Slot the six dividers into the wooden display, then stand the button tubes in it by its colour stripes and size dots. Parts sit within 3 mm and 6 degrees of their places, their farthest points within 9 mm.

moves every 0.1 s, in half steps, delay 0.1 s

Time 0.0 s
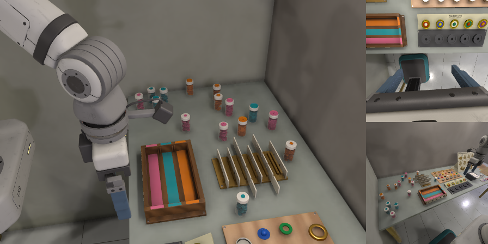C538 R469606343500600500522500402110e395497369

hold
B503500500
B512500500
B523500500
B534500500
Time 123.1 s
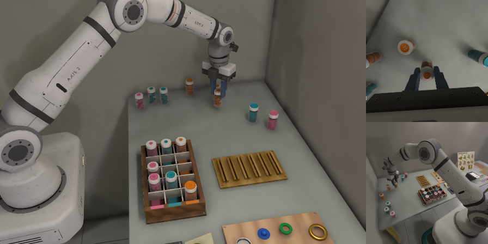C538 R525658496500600500580500440030e461558441

R475402443500500500500
R467420424
R461440411
R455462399
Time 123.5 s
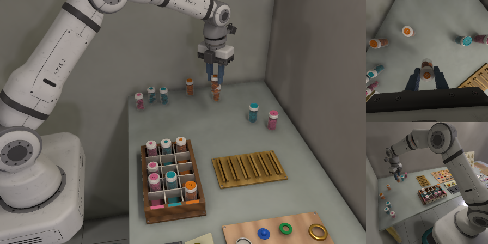C538 R520638485500600500580500440030e453542432

R452478396
R452490392
R452496392
R452500392
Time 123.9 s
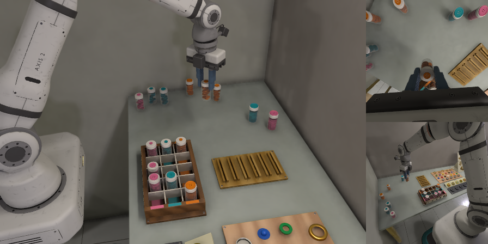C538 R511633465500600501580500440030e443529418

R452500392
R452500392
R452500392
R455510397
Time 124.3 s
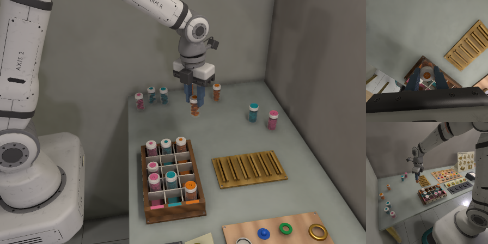C538 R502633443500600501580500440030e434521406

R460526407
R472562435
R485590466
R494592489
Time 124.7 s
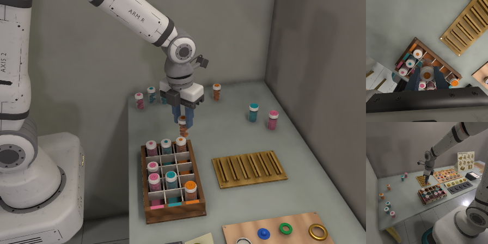C538 R494641424500600501580500440030e432519400

R499568496
R500534498
hold
hold
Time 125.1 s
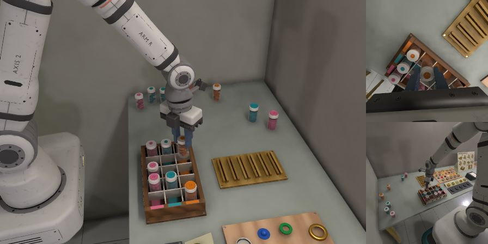C538 R493653423500600500580500440030e438522402

hold
hold
R500520500
R498542498
R498552498
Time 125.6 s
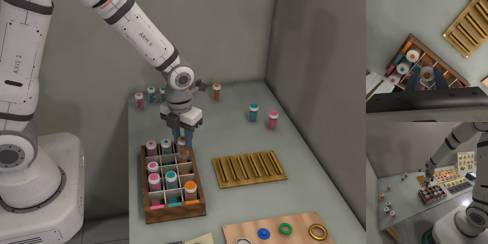C538 R493654423500600500580500440030e439522402

R500542500
R500528500
R500516500
R500508500
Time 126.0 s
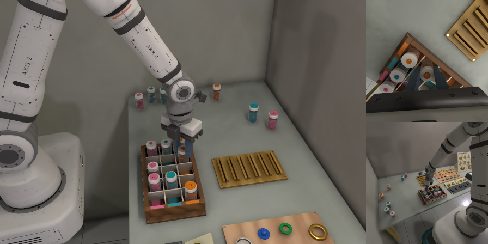C538 R493663423500600500580500440030e445526405

R500504500500500500510
R500504500500500500509
R500502500
hold
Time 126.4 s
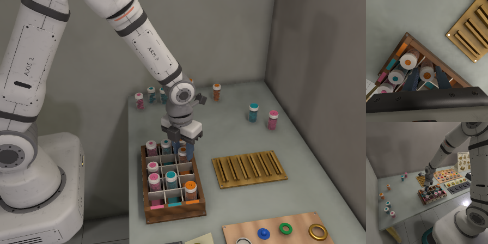C538 R493664423500600500580500440039e446527405

hold
hold
R500480500
R500454500
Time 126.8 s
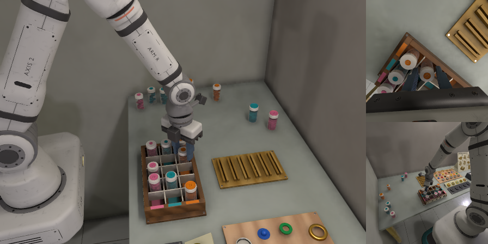C538 R493663423500600500580500440039e445526405

R503420504
R510404511500500500511
R535418531
R560446552
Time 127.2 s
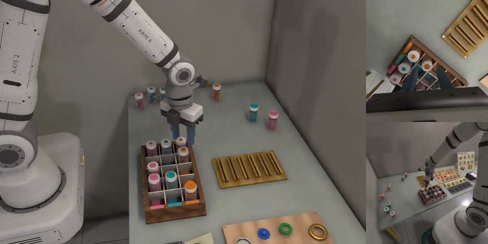C538 R494648424500600500580500440047e436521402

R579478567
R586492574
R586500576
R588500578
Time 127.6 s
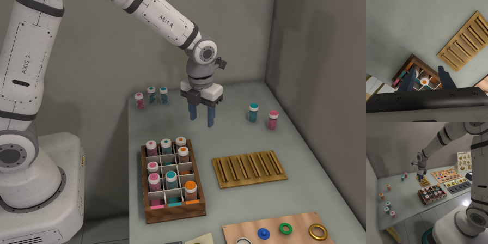C538 R510643438500600500580500440050e442525407

R588500578
R588500578
R586500576
R586502576
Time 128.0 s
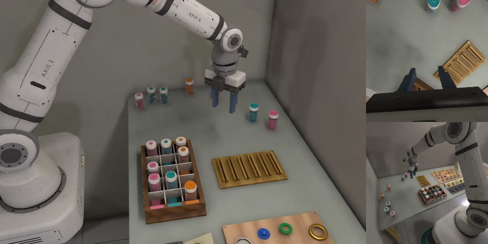C538 R527643454500600500580500440050e455536416

R588504576
R588512576
R586524574
R577536570
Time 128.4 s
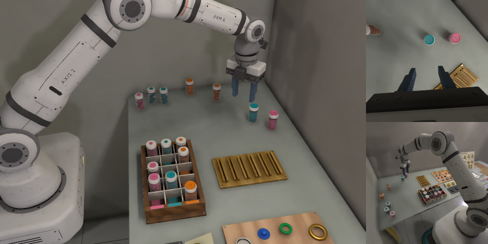C538 R547646471499600500580500440050e470557428

R556544548
R532542528
R511526508
hold
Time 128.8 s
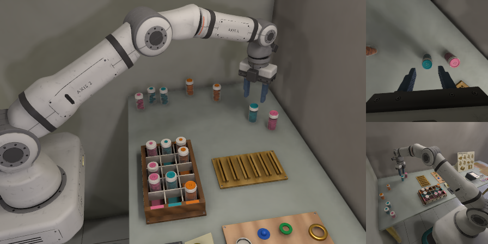C538 R554653478499600500580500440050e476571432

R500500500
hold
hold
R500520500
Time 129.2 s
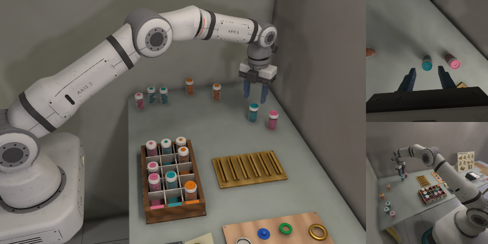C538 R554654478500600500580500440050e476571433

R500542500
R500556500
R500552500500500500476
R500536500
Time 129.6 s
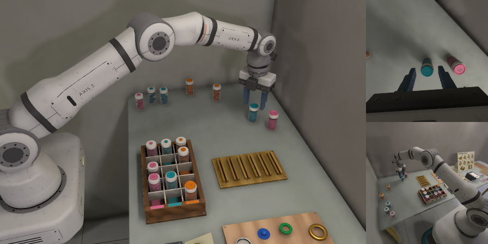C538 R555662478500600500580500440050e478574433

R500520500
hold
hold
R500500500
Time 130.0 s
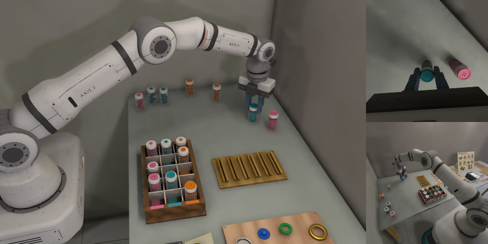C538 R555666478500600500580500440030e478577434

hold
R500500498500500500495
hold
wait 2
R498480500
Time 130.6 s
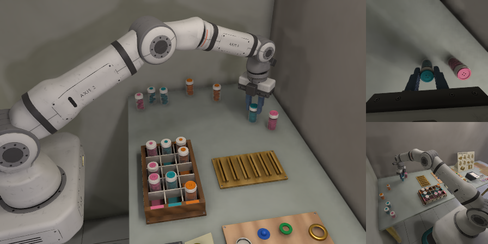C538 R555666478500600500580500440030e478577434

R498454498
R493420491
R485400480
R475394467
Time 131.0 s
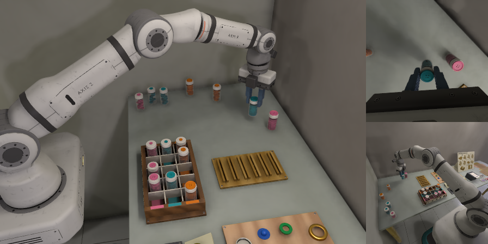C538 R553653476500600500580500440030e475568431

R463400453
R450420437
R442438424
R435460415
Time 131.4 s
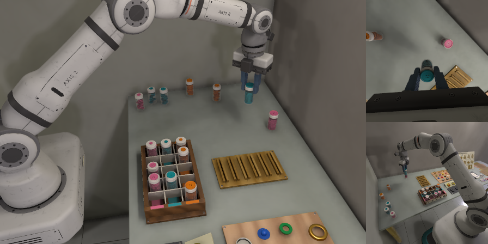C538 R546637466500600500580500440030e469554425

R432474411
R428488409
R428496407
R428500407
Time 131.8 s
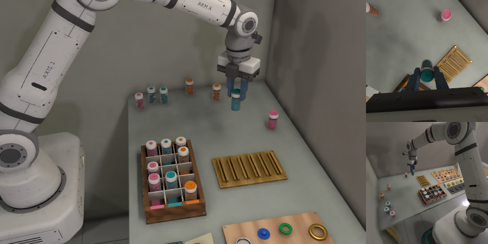C538 R532633449500600500580500440030e457537414

R430500407
R430500407
R430500407
R430500407
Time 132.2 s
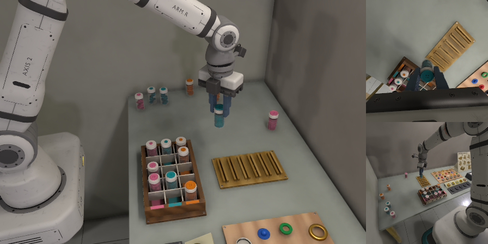C538 R518633430500600501580500440030e445526404

R430498407
R430498407
R430500407
R428500407
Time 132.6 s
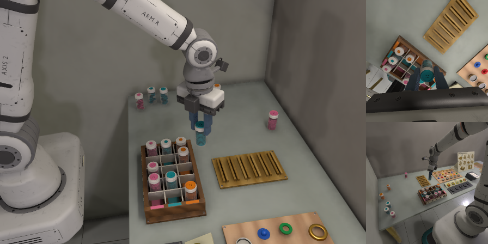C538 R504633411500600501580500440030e433519395

R430502407
R433512413
R440528422
R460562445
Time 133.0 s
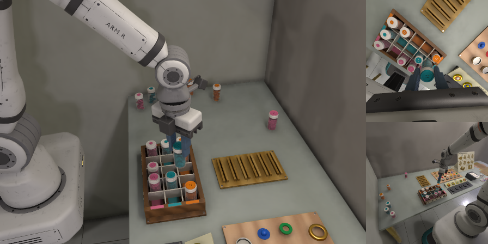C538 R491634393500600501580500440030e421515389

R480590471
R495590491
R500566498
R500532500
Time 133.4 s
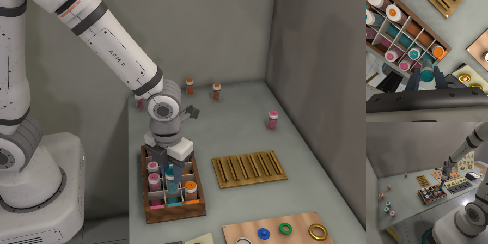C538 R487650387500600500580501440030e428517387

R500512500
R500500500
hold
hold
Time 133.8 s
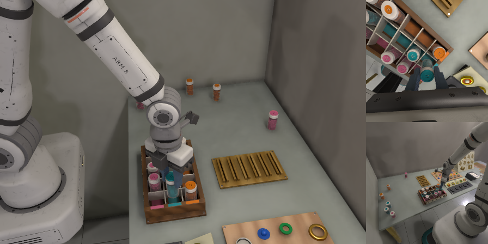C538 R487653387500600500580500440030e432518387

R500520500
R500540502
R500548502
R500540500
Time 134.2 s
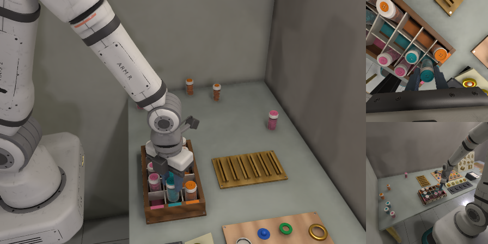C538 R487658388500600500580500440030e436520387

R500526500
R500516500
R500508500
R500504500500500500510
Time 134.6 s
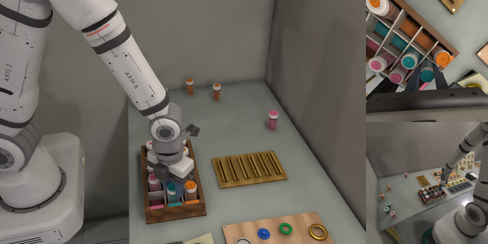C538 R487663388500600500580500440030e441523387

R500502500500500500509
hold
hold
hold
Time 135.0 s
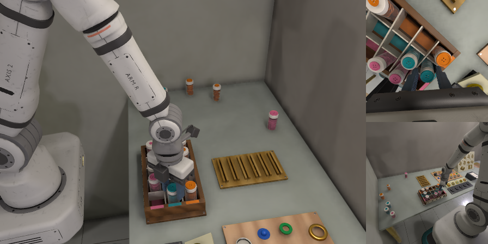C538 R487664388500600500580500440039e442523387

hold
R500478500
R500452500
R497418508
R491402522500500500511
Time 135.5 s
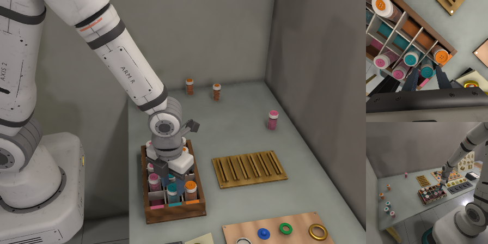C538 R487658388500600500580500440039e438521387

R483410551
R475434578
R471466603
R466488612
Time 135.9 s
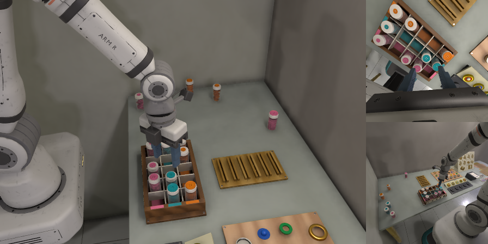C538 R483641399500600500580500440050e421515390

R464500616
R464502616
R464502616
R464502616
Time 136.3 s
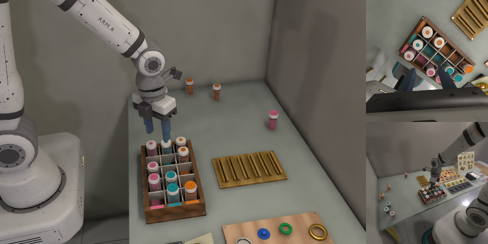C538 R476641422500600499580499440050e417514395

R465502618
R465502618
R465502618
R464502616
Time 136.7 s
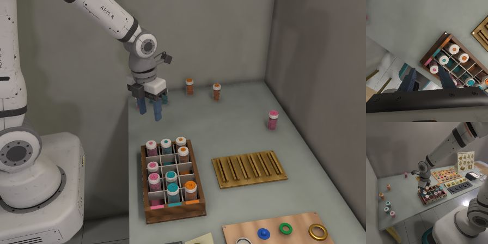C538 R469641445500600499580499440050e417515403

R465502618
R465502618
R465504618
R464506616
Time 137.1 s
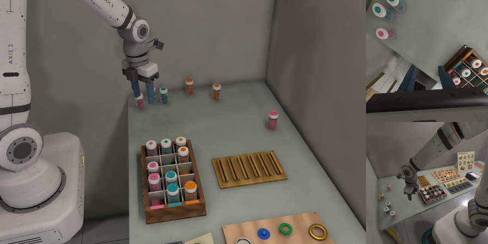C538 R462641468500600499580499440050e419518413

R464510616
R466518616
R468534610
R470550599
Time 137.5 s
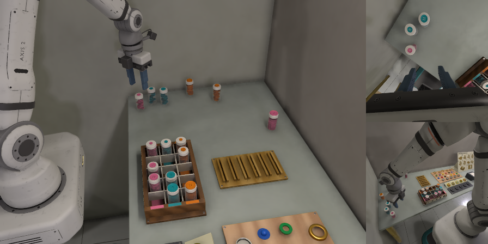C538 R454643491500600499580499440050e420523427

R480556570
R489554538
R498534512
R498514502
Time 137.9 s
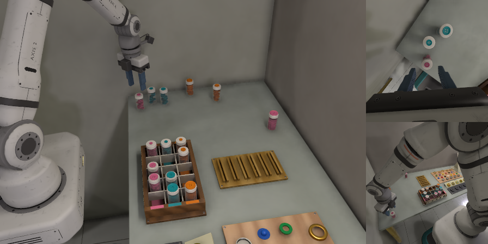C538 R451654503500600499580499440050e422532441

R500502500502498500500
hold
hold
hold
R500520500
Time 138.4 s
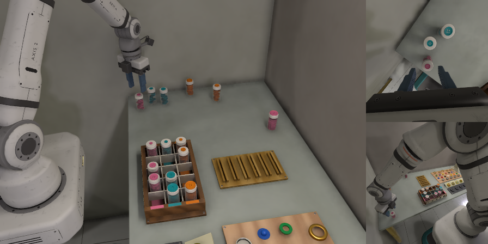C538 R451654503500600500580500441050e422532441

R500542498
R502556498
R502552500500500500476
R500536500
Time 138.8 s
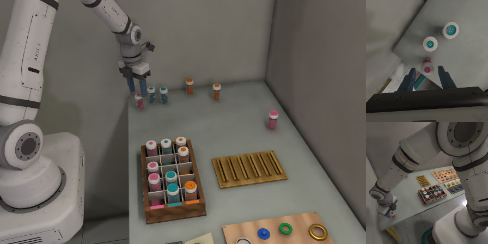C538 R451662503500600500580500440050e424536446

R500520500
hold
hold
R500500500
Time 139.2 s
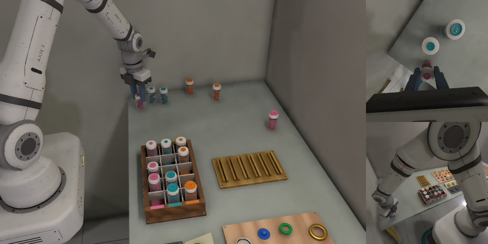C538 R451666503500600500580500440030e425537447

hold
R498500500500500500495
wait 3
R502478500
R501450496
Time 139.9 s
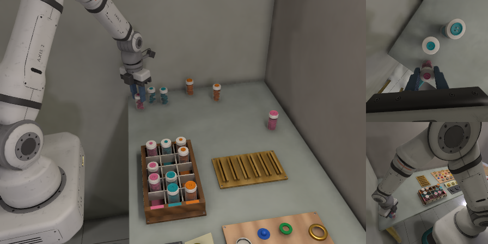C538 R451666503500600500580500441030e425537447

R504416485
R504396473
R509392454
R514402433
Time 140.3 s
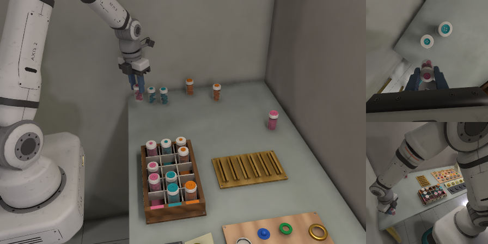C538 R451652500500600500580500440030e422530438

R521422412
R523442398
R524466387
R525482383
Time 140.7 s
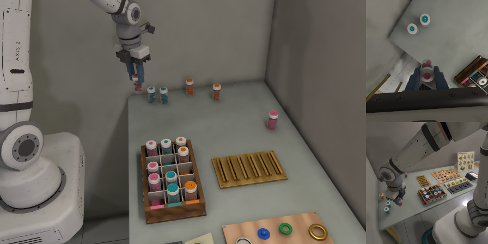C538 R456634481500600501580500441030e416518416

R527494381
R529500381
R529502379
R527502379
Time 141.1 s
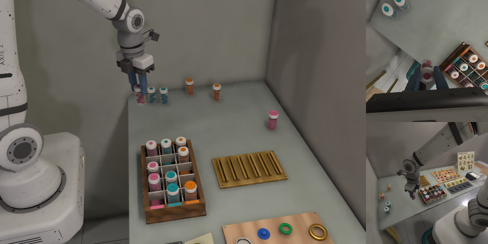C538 R461633458500600501580501441030e412515403

R527500379
R527502379
R527510383
R526524391
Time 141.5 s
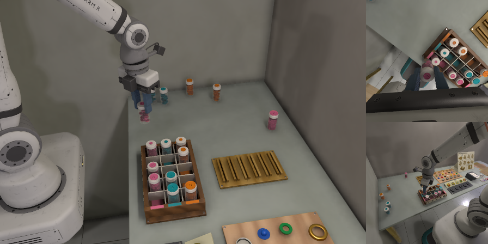C538 R466633437500600501580501440030e409513395

R521560422
R512592456
R506596483
R503572495
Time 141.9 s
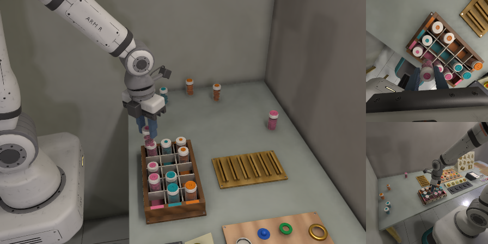C538 R470643421500600501580501440030e415514395

R500536498
hold
R500500500
hold
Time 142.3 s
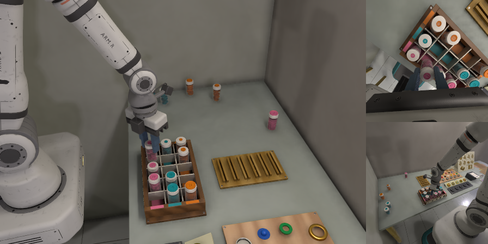C538 R470653420500600500580500441030e423516399

hold
hold
R500522500
R500542500
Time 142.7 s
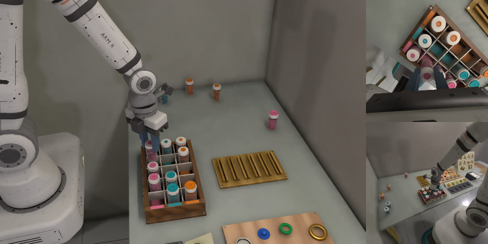C538 R470653420500600500580500440030e423516399

R500550500
R500540500
R498528498
R498518500
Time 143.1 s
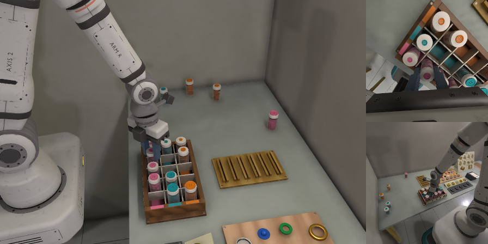C538 R470661420500600500580500440030e431519402

R500508500
R500502500500500500510
R500502500500502500509
hold
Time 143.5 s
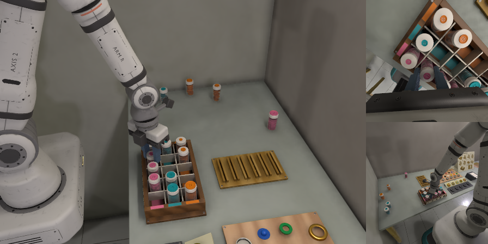C538 R470664420500600500580500440030e434521403

R500502500500500500500
hold
hold
hold
